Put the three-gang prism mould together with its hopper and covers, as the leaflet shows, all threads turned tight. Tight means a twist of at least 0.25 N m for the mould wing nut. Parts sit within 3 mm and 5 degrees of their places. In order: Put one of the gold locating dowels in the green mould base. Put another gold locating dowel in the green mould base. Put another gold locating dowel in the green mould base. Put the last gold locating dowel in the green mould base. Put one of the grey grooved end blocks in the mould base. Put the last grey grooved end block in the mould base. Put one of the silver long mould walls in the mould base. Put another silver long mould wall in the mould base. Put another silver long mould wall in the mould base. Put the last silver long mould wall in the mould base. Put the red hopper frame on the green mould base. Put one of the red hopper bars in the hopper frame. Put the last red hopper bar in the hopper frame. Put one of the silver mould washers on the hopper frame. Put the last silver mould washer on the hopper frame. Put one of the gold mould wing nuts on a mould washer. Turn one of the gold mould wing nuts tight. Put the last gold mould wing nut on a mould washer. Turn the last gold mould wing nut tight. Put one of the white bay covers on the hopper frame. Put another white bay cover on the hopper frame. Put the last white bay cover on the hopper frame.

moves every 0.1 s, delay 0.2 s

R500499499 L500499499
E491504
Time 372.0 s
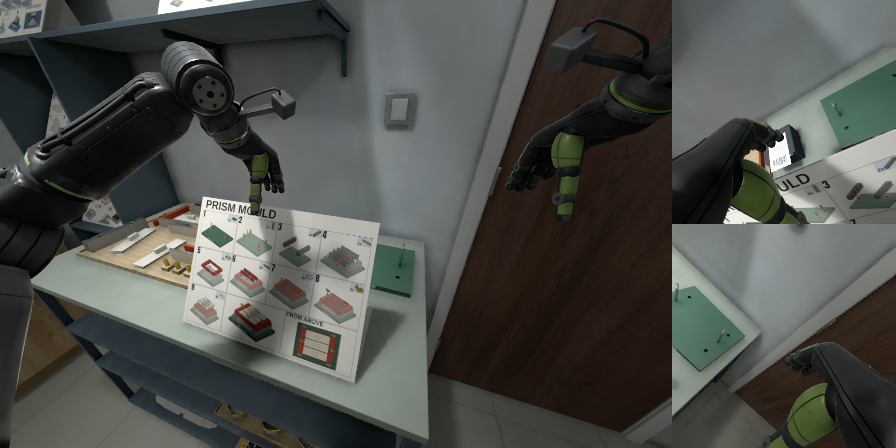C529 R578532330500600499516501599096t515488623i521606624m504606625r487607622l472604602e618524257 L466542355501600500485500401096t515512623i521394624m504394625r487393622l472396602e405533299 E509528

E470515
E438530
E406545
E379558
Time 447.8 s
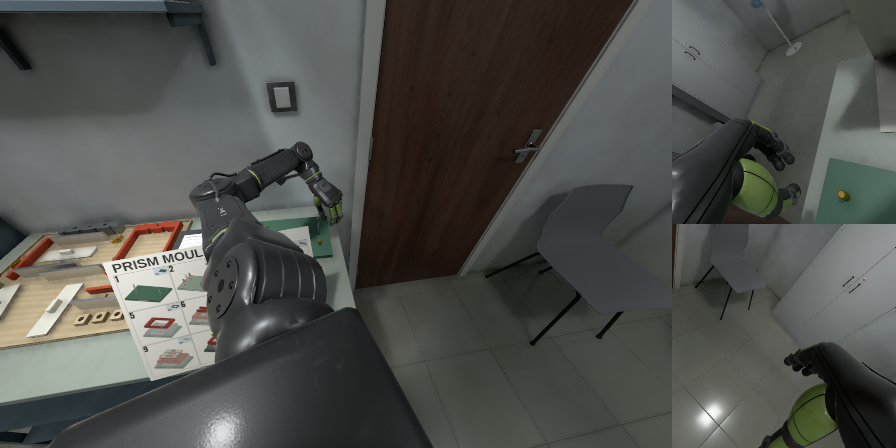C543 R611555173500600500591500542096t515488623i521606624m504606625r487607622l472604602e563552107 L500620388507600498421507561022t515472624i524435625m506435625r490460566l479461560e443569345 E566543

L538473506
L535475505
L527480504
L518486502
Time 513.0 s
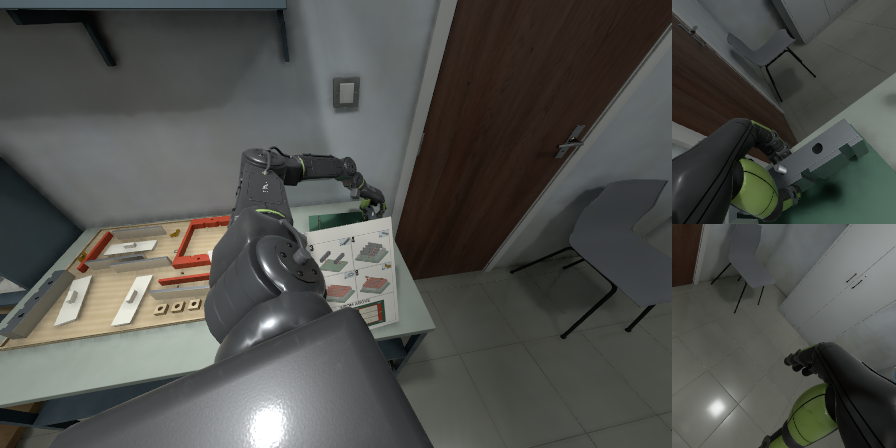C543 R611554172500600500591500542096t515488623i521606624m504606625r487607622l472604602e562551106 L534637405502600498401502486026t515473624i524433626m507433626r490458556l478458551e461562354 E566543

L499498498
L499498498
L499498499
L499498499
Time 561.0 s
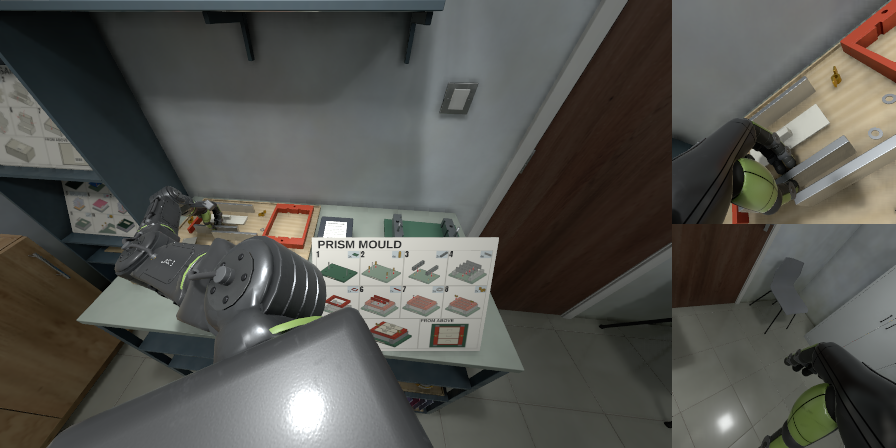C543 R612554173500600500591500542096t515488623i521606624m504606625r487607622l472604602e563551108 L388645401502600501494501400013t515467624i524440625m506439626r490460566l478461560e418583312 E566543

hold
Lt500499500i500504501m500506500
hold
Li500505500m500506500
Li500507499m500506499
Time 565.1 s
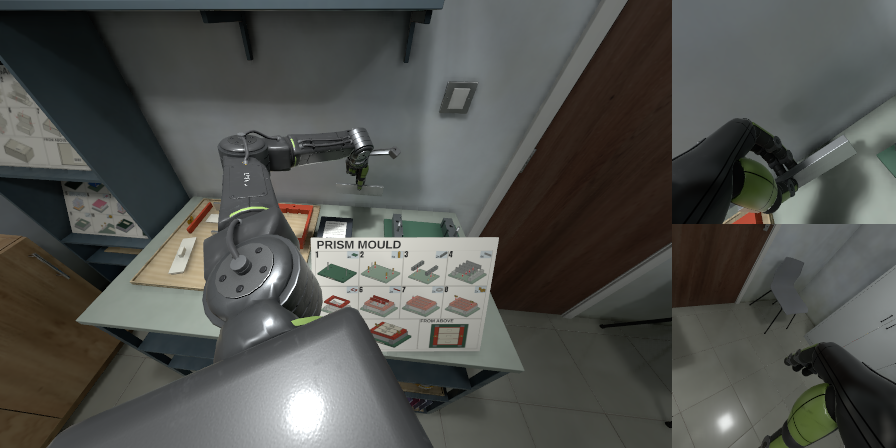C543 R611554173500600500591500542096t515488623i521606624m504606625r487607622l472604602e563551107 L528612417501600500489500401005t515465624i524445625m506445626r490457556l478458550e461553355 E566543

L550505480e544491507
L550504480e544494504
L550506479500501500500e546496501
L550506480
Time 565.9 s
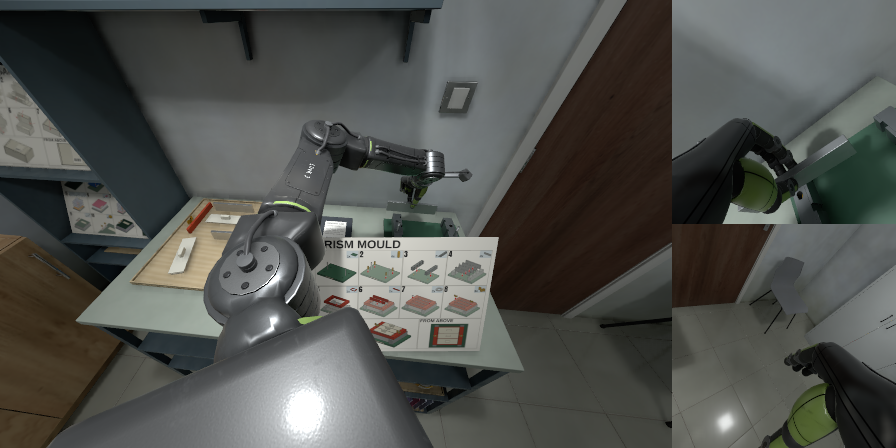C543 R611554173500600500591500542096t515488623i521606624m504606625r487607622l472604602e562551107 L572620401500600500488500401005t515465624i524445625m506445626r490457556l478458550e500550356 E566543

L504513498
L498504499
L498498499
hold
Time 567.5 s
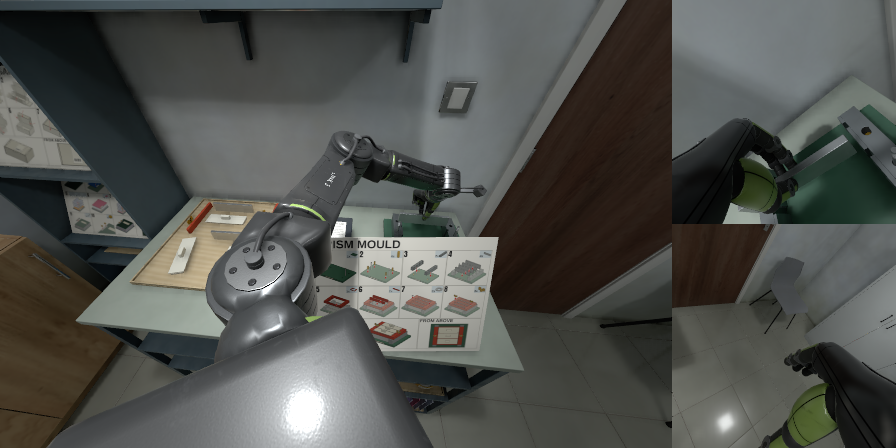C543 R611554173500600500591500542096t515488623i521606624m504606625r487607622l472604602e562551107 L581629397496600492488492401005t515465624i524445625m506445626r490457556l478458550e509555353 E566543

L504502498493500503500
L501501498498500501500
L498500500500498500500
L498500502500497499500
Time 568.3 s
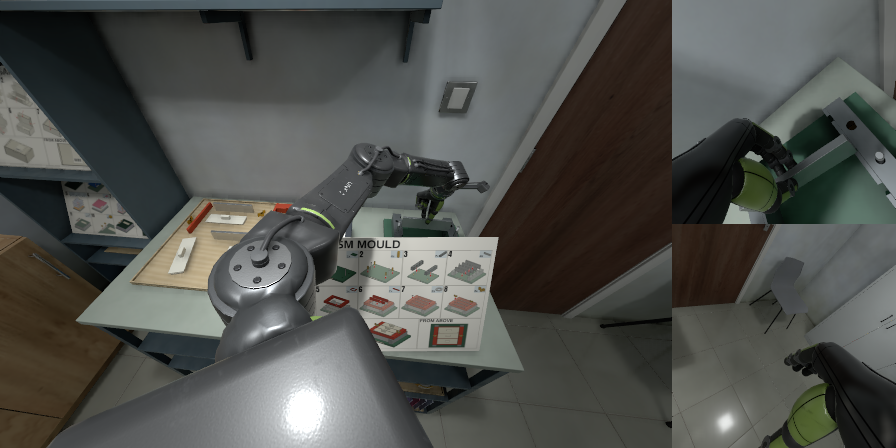C543 R611554173500600500591500542096t515488623i521606624m504606625r487607622l472604602e562551107 L582633397495598481491480402005t515465624i524445625m506445626r490457556l478458550e515558351 E566543

L499499499504503499500
L499499497508501498500e494494503
L498500495512500497500
L497502493513500497500
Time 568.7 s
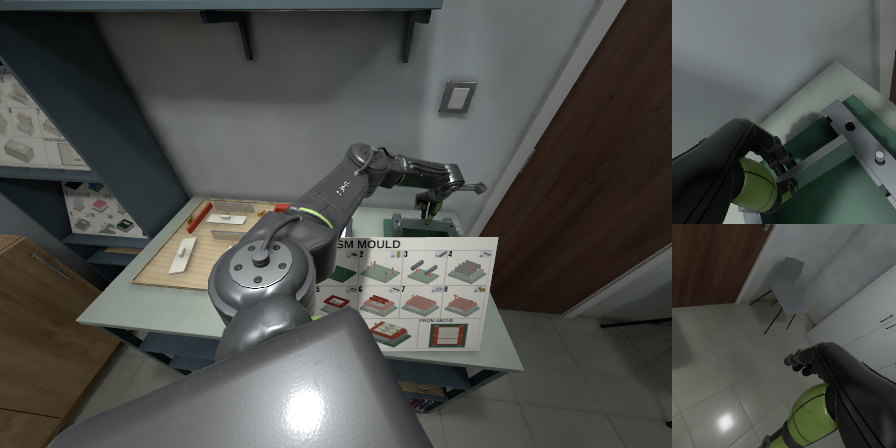C543 R611554173500600500591500542096t515488623i521606624m504606625r487607622l472604602e562551107 L583634397497599485488485402005t514465624i524445625m506445626r490457556l478458550e513557352 E566543

L498502495509500497500
L499498498
hold
hold
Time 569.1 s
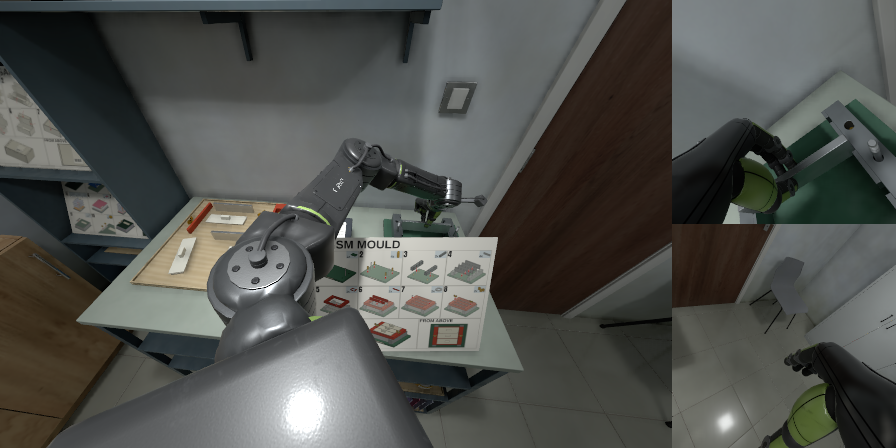C543 R611555173500600500591500542096t515488623i521606624m504606625r487607622l472604602e562551107 L582636396501600500488500401005t515465624i524445625m506445626r490457556l478458550e509557353 E566543

hold
hold
hold
hold
hold
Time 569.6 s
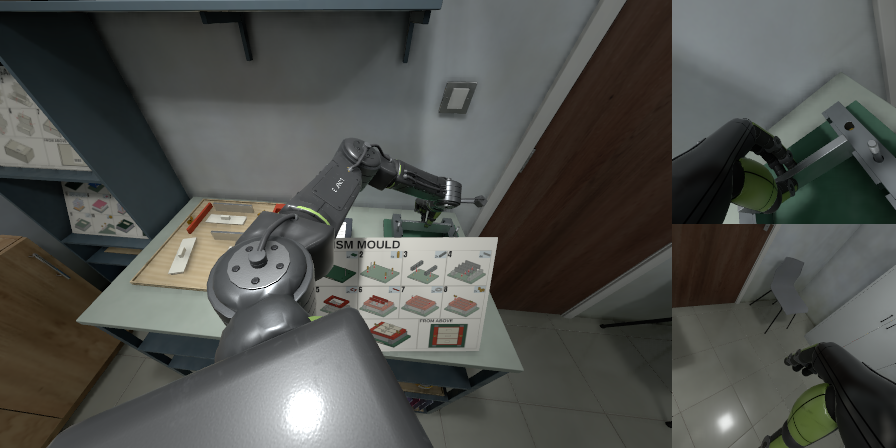C543 R611554173500600500591500542096t515488623i521606624m504606625r487607622l472604602e562551107 L582635396501600500488500401005t515465624i524445625m506445626r490457556l478458550e509557353 E566543

L498502498502500500500
L498507497503500500500
L498511498502500500500
L499511499
L499509499
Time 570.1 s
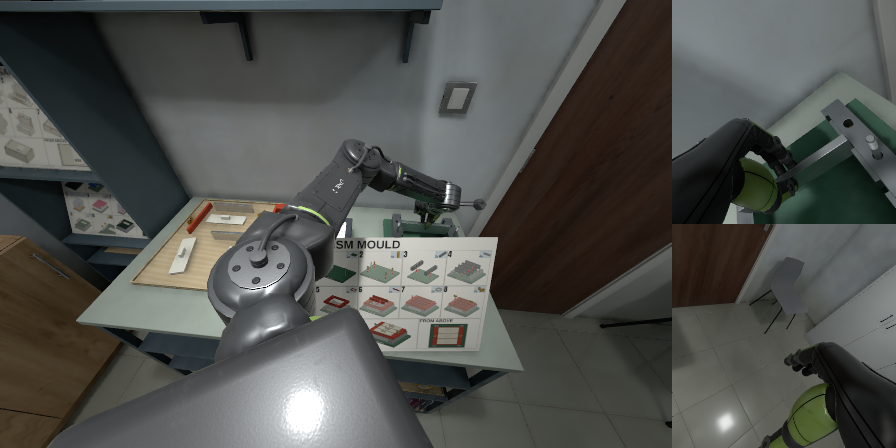C543 R611554173500600500591500542096t515488623i521606624m504606625r487607622l472604602e562551107 L582639395501600503487503401005t515465624i524445625m506445626r490457556l478458550e510558353 E566543

L499505499
L499501499
hold
hold
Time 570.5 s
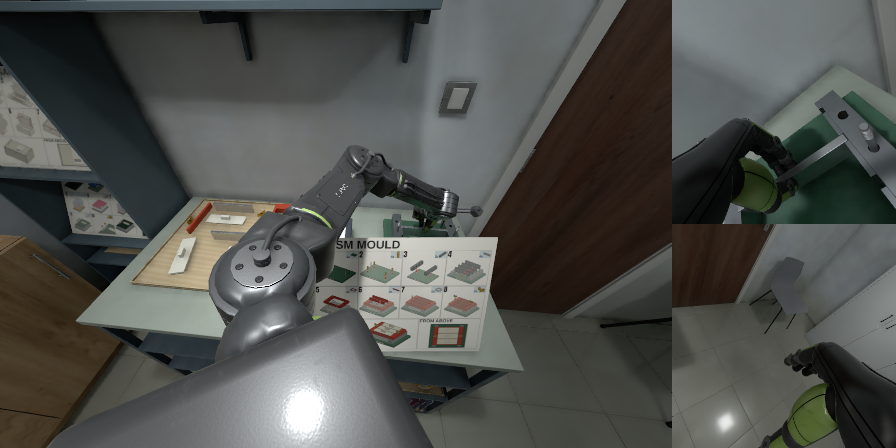C543 R611554173500600500591500542096t515488623i521606624m504606625r487607622l472604602e562551107 L582642395501600503488503401005t515465624i524445625m506445626r490457556l478458550e511560352 E566543

hold
L499500500t501490497i499506498m500506497
Lt501500500i500500501m500501500
Lt500502500i500498500m500498500
Lt500504500i500496500m500496500
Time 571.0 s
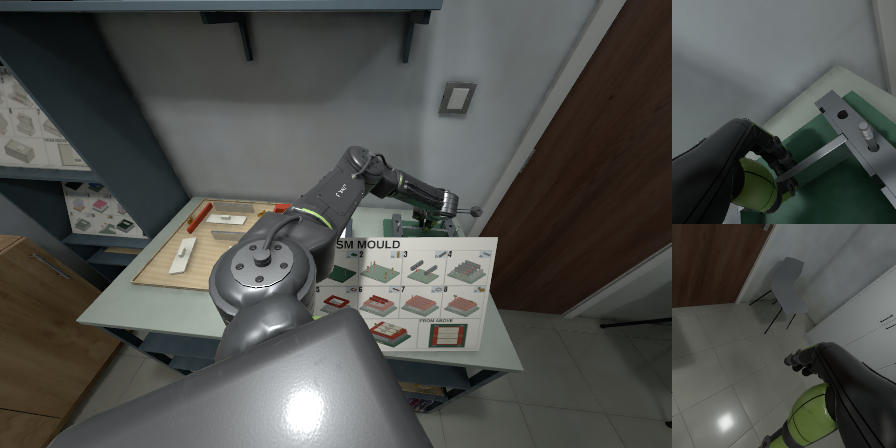C543 R611555173500600500591500542096t515488623i521606624m504606625r487607622l472604602e562551107 L582642396501600503488503401006t515466624i524445626m506445626r490457556l478458550e511561353 E566543

Lt500507499i501490499m500489499r500501502l500501501
Lt500506500i500491500r500504504l500502505
Lt500502500m500494500r500501505l500501504
Lm500499500r500501503l501502504
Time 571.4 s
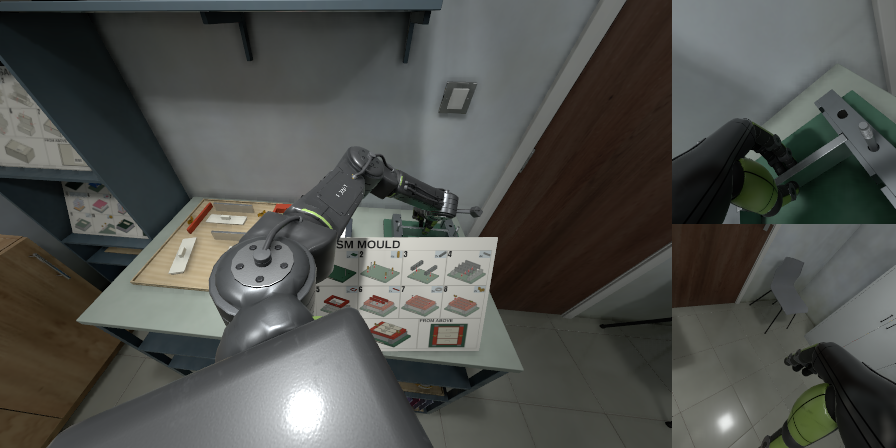C543 R611555173500600500591500542096t515488623i521606624m504606625r487607622l472604602e562551107 L582643396501600503488503401019t515471624i525438625m506437625r490458557l478459551e511561353 E566543

L499496499r500499504l501501504
L499490499l501501504e500493501
L499484500r500499503e499490502
L498479501r500500502e494488502
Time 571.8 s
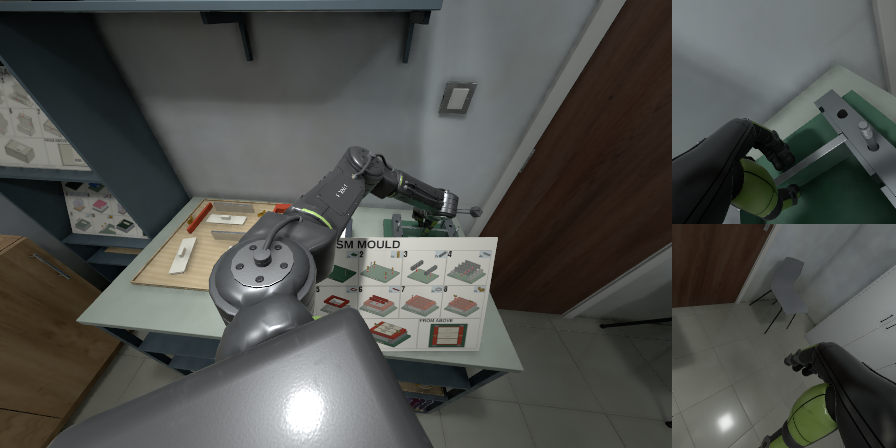C543 R611554173500600500591500542096t515488623i521606624m504606625r487607622l472604602e562551107 L582641395501600503487503401023t515472624i524434626m506434625r490459563l479461558e511559353 E566543

L491474502l500500501
L480470505r500501501
L465475509500499500500r500501501
L454482512
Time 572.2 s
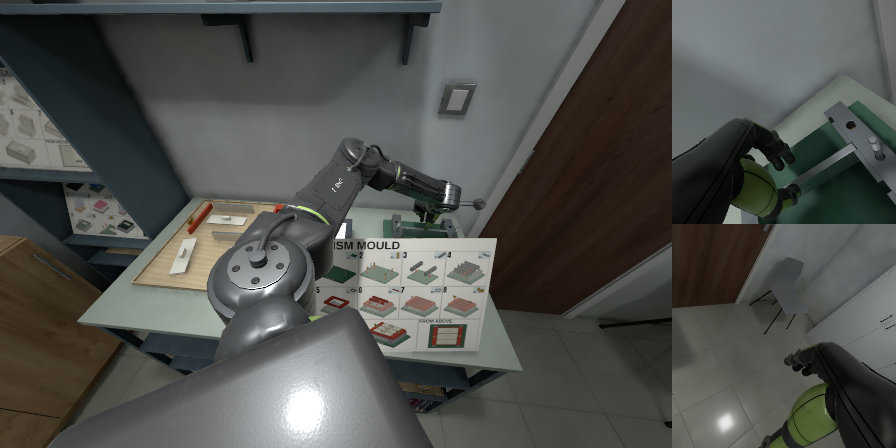C543 R611556173500600500591500542096t515488623i521606624m504606625r487607622l472604602e561552107 L578632397501600503488503401023t515472624i524434626m506434625r490459565l479461559e504555355 E566543

L447489513
L447491513
L448491513499500501500
L448491514
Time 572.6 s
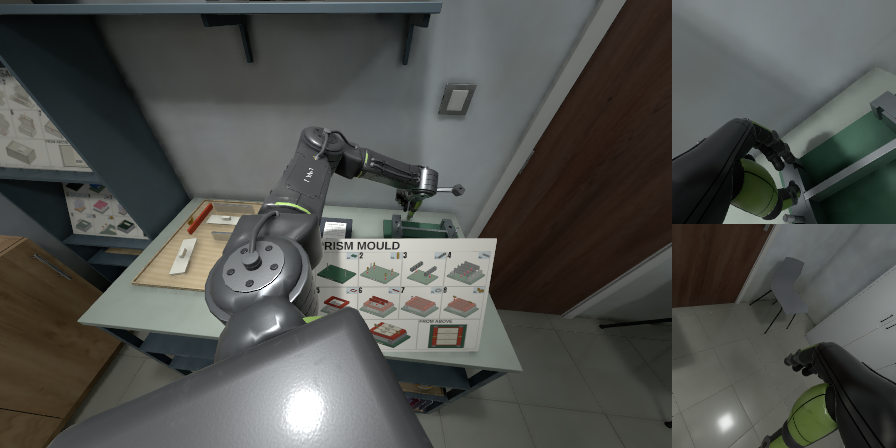C543 R611555173500600500591500542096t515488623i521606624m504606625r487607622l472604602e562552107 L559626401501600503488503401023t515472624i524434626m506434625r490460566l479461560e482552358 E566543

L447491513
L447491512
L447490513499499500500e454509487
L447491513e458511484
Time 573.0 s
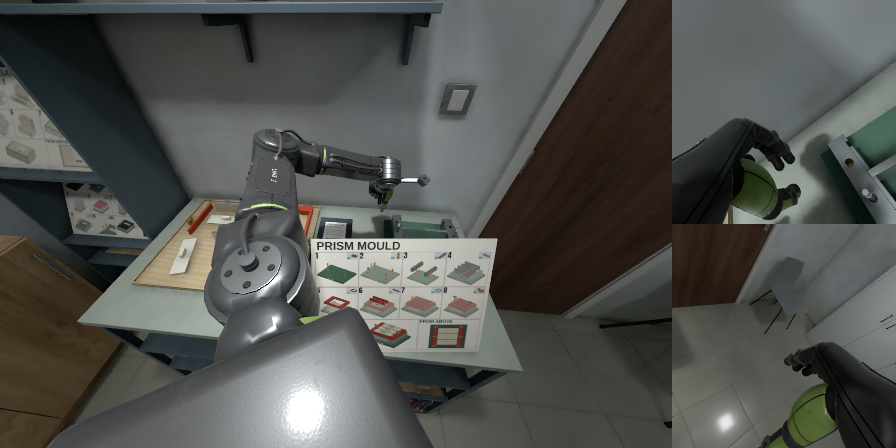C543 R611556173500600500591500542096t515488623i521606624m504606625r487607622l472604602e562552107 L537623407501600502488503401023t515472624i524434626m506434625r490460566l479461560e461554355 E566543

L448494512e463512482
L452498511e467510483
L464507508e479507488
L481515505500500501500e492503495
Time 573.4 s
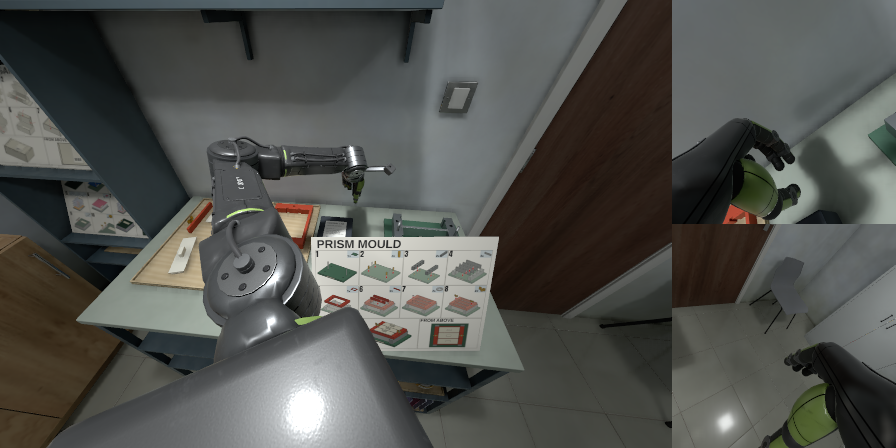C543 R612554173500600500591500542096t515488623i521606624m504606625r487607622l472604602e563551107 L514619413501600502489502401023t515472624i524434626m506434625r490460566l479461560e444557348 E566543

L494514502
L499507500
hold
hold
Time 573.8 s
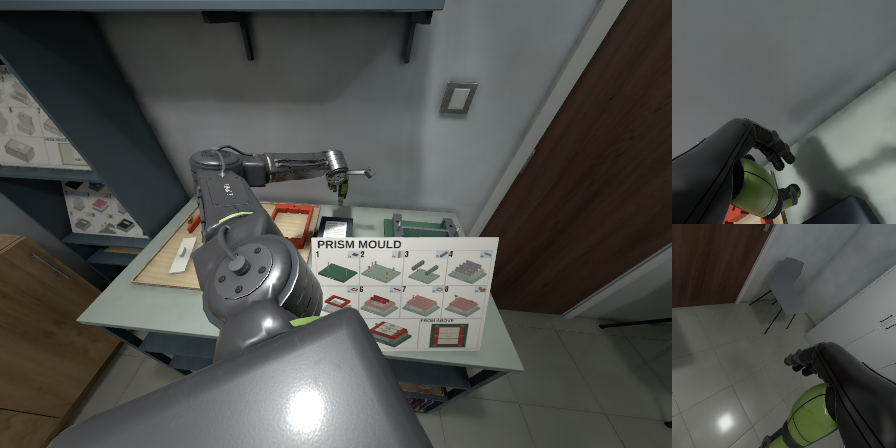C543 R611554173500600500591500542096t515488623i521606624m504606625r487607622l472604602e563551107 L506624415500600502489502401023t515472624i524434626m506434625r490460566l479461560e442558346 E566543

hold
hold
L501499499
L502500499
hold
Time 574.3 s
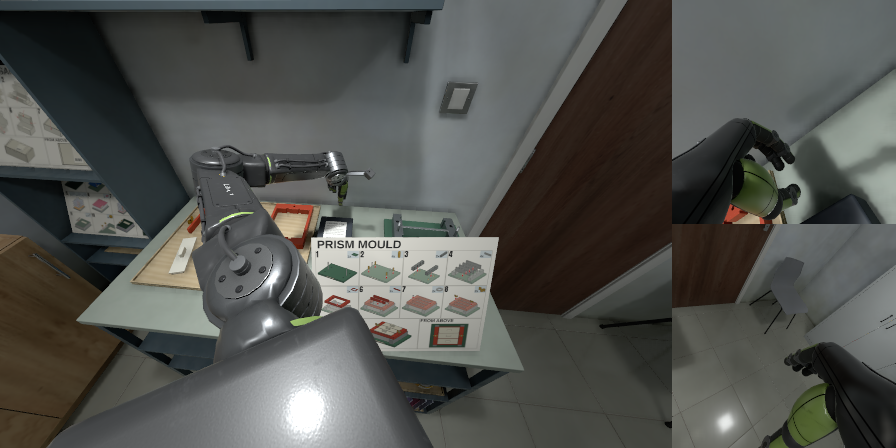C543 R611554173500600500591500542096t515488623i521606624m504606625r487607622l472604602e563551107 L506624415500600502489502401023t515472624i524434626m506434625r490460566l479461560e442558346 E566543

hold
hold
B497502500
B486507500
B473513500
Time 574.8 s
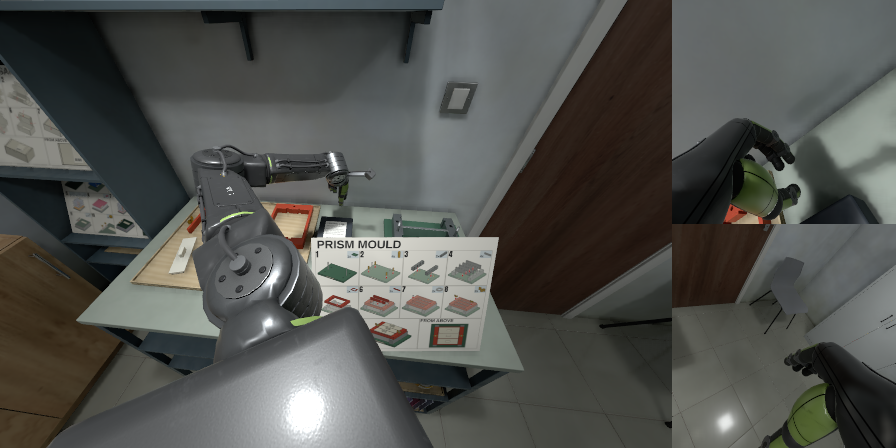C543 R611554173500600500591500542096t515488623i521606624m504606625r487607622l472604602e562551107 L507625415500600502489502401023t515472624i524434626m506434625r490460566l479461560e442558347 E566543

B461518500
B453522500
B451524500
B454522499
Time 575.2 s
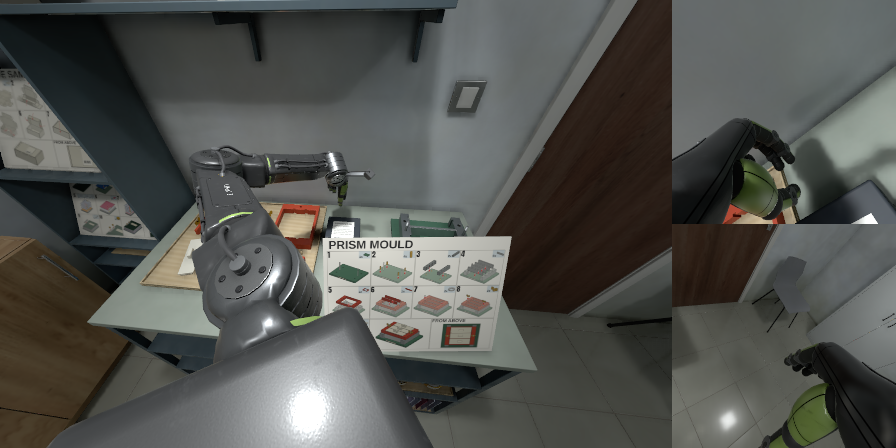C543 R610554172500600500591500542096t515488623i521606624m504606625r487607622l472604602e561552107 L505624414500600502489502401023t515472624i524434626m506434625r490460566l479461560e440558346 E566543

B462518499
B474513500
B488506500
hold
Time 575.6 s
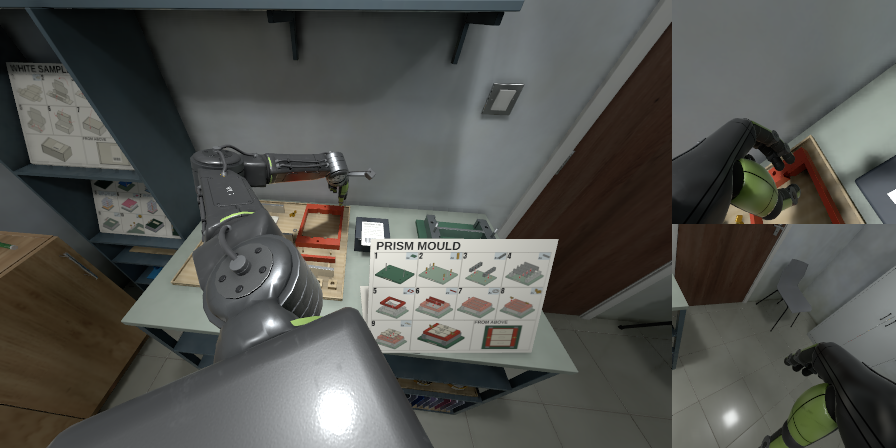C543 R612554173500600500591500541096t515488623i521606624m504606625r487607622l472604602e565551107 L508624415501600502489502401023t515472624i524434626m506434625r490460566l479461560e445558347 E566543

hold
hold
hold
hold
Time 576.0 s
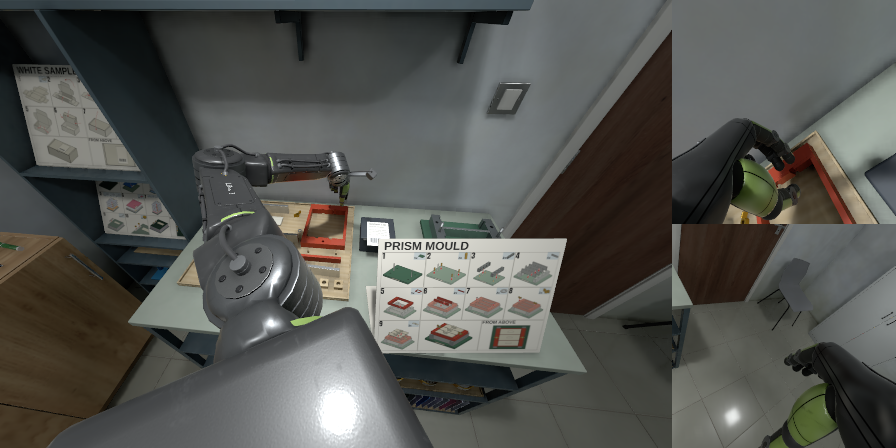C543 R612555173499600500591501542096t515488623i521606624m504606625r487607622l472604602e562551107 L506624415500600502489502401023t515472624i524434626m506434625r490460566l479461560e441558347 E566543

hold
hold
hold
L491494502
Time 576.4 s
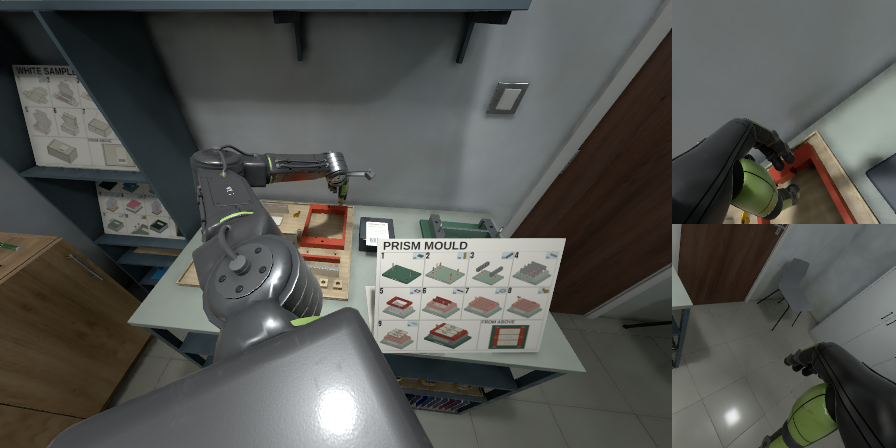C543 R612554173500600500591500542096t515488623i521606624m504606625r487607622l472604602e563551107 L507625415500600502489502401023t515472624i524434626m506434625r490460566l479461560e443558347 E566543

L478488505
L465483508
L457481510
L453481511499499500500
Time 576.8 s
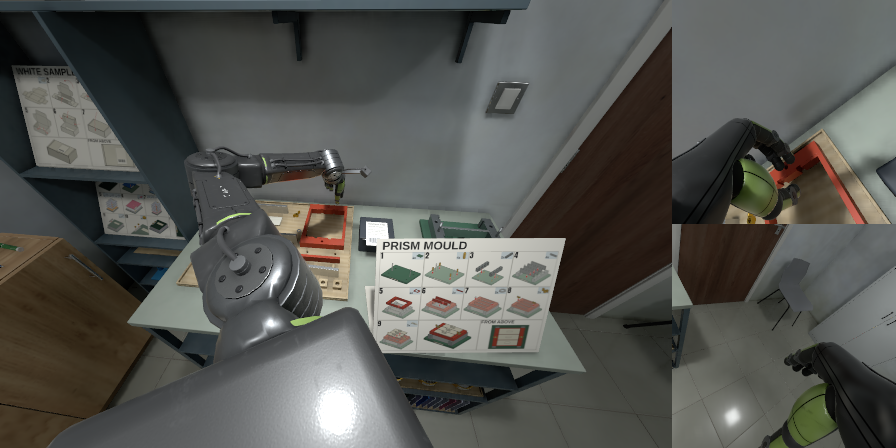C543 R611554173500600500591500542096t515488623i521606624m504606625r487607622l472604602e562551107 L500621416500600502489502401023t515472624i524434626m506434625r490460566l479461560e436559343 E566543

L451483511e482507484
L451487512e484509484
L450491512
L450497512
